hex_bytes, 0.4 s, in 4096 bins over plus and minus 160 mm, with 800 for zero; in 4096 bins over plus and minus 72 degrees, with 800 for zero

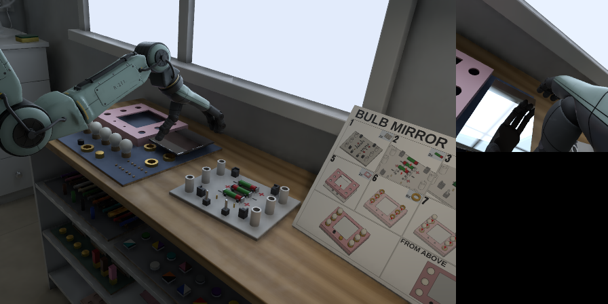R -77 427 1001, 0 100 -1, 82 1 58, 115, tips 20 -33 136, 27 146 136, 5 146 136, -16 147 131. Base. Camera 498, 4 43 90, 100 -9 0

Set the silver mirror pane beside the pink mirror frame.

9FD82F7E77F98026C8000800800800800800800800800800800800800800800800
